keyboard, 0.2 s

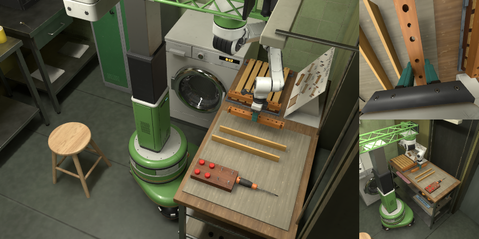R 389 1350 1266, 0 100 0, 42 0 91, 29. Base. Camera 2311, -1 73 68, 100 1 0

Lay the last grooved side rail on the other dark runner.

> d18 w52 x29
